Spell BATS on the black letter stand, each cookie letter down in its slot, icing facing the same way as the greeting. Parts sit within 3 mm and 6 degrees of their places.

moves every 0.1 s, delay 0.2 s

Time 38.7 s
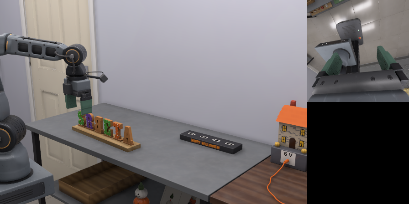C516 R434601585499600500565501424094e350545589

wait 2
R500501500e501495500
Re501489500
Re502485500
Re502483500
Re503482500
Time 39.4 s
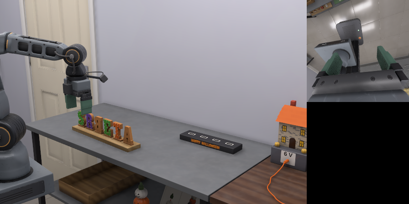C516 R434601585499600500565501424094e350543589

Re503482500
R500500500e503484500
R500499500e503487500
Re502492500
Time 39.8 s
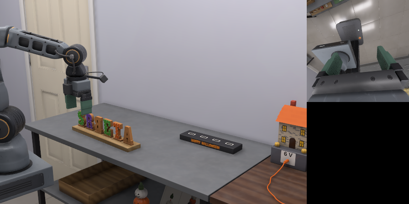C516 R434601585499600500565501424094e351535589

hold
hold
hold
hold
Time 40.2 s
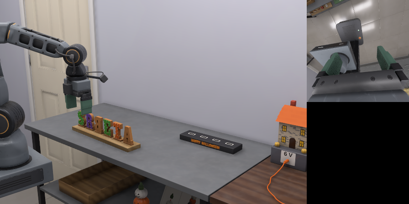C516 R434601585499600500565501424094e352531589

hold
B500500496
B500500488
B500500477
B500500467
B499500458
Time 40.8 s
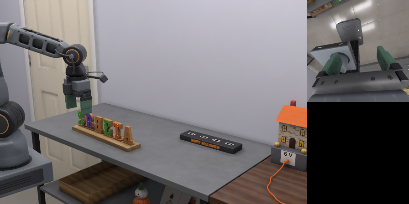C516 R434601584499600500564501423094e352531589

B499500451
R500500499 B500500444
B500500438
B499500432
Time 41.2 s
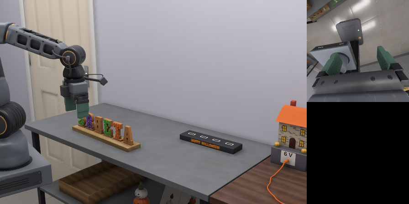C516 R434601574499600500554501416094e353531589

B499500428
B499500424
B500500422
B500500420
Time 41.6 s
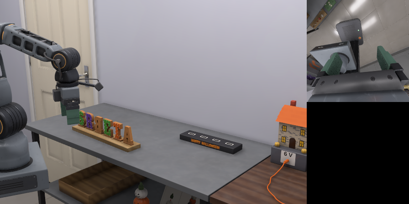C516 R432601560499600501538501408094e355531589

B499500420
B499500421
B499500424
B499500427
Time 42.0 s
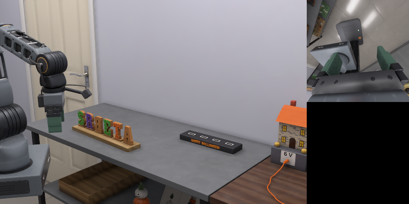C516 R424601540499600501512501401094e358531589

B500500432
B500500438
B499500445
B499500452
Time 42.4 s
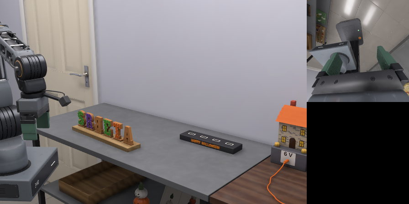C516 R413601525500600501489501401094e360531588

B500500460
B500500469
B500500479
B500500488
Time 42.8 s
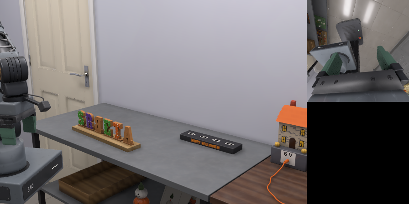C516 R404601517500600501474501403094e361531587

R501500500 B502500496
B512500500
R501500500 B527500501
B541500501
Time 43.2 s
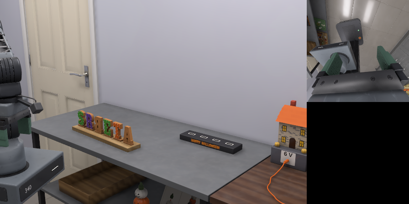C516 R402601515500600501470501405094e361531586

B550500501
B553500501
B549500500
B541500500
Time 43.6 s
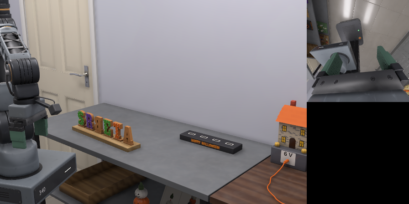C516 R418601510500600501470501405094e377531581

B528500500
B513500500
B504500504
B503500511
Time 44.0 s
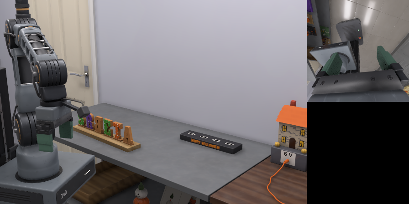C516 R435601504500600501470501405094e394531576

B505500521
B508500530
B510500538
B512501545
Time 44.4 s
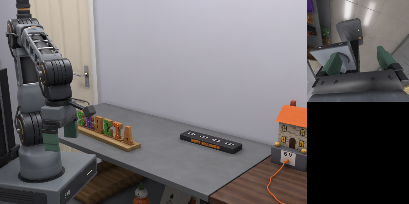C516 R439601505500600501473501404094e396531576

R501500501 B514501552
B516501558
B518501563
B520501569
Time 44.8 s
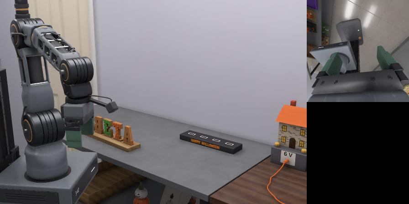C516 R452601512500600501487501401094e400531576

B521502573
B521502577
B522502578
B523502579
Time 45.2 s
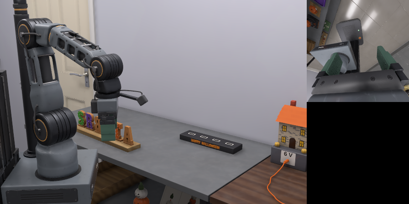C516 R471601525500600501508501400094e407531576

B523502580
B522502579
B522502577
B521502575
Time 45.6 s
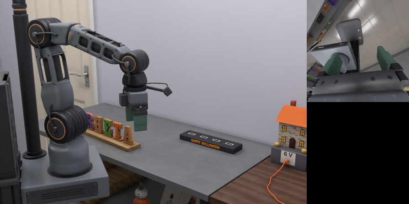C516 R489601545499600501532501405094e414531579

B520502571
B519502567
B518502562
B516501556
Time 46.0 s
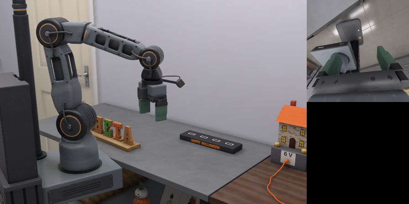C516 R501601568499600500553501415094e420531583

B514501549
B512501543
B510501536
B507501528
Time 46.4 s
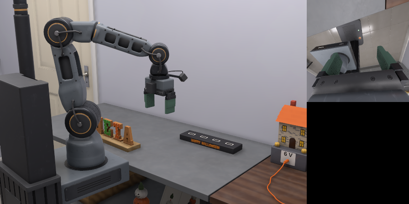C516 R506601586499600500567501426094e424531587

R500500499 B505501519
B503501511
hold
hold
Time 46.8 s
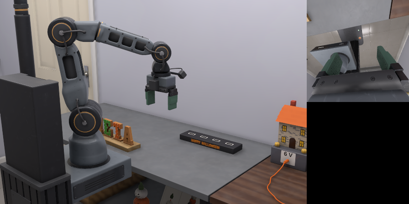C516 R508601596499600500574501433094e426531589

hold
hold
R496502507500498500500 B500500500
R490505514500495500495
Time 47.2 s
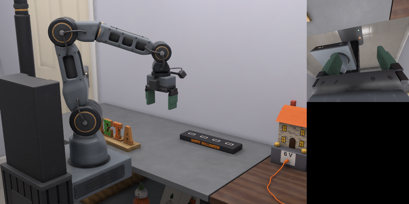C516 R508601596499600500574501433094e426531590

R484509524500491500500
R479512533500488500491
R474514541501485500500
R470516546501483500496
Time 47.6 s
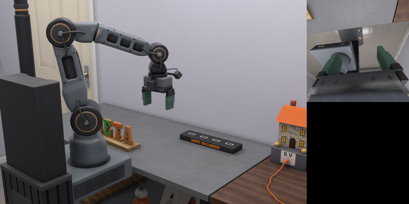C516 R505603601499600500578501437094e423532588

R469517548501482500500
R469517548501482500495
R469518548501483501500
R469518549501483501496
